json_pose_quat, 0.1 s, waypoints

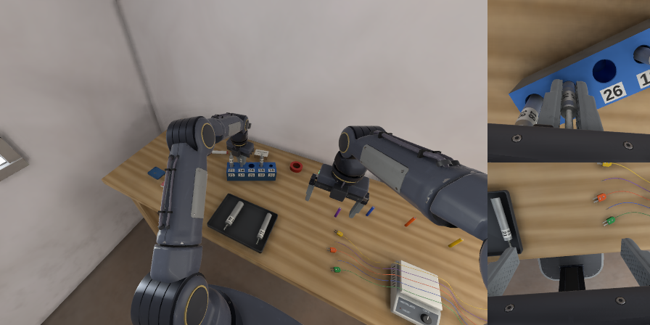R 444 -28 1058, 0 0 -100, 0 -100 0, 110. L 637 354 889, 12 -1 -99, -5 -100 0, 13. Camera 45 38 1548, 63 33 -71, 46 -89 0
{"right": {"position": [0.444, -0.028, 1.058], "rotation": [0.001, 1.000, 0.000, -0.001], "gripper": 0.110}, "left": {"position": [0.637, 0.354, 0.889], "rotation": [0.004, 0.998, -0.025, 0.061], "gripper": 0.013}}

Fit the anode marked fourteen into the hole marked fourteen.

{"right": {"position": [0.445, -0.028, 1.058]}, "left": {"position": [0.637, 0.355, 0.886], "rotation": [-0.001, 0.998, -0.021, 0.060], "gripper": 0.029}}
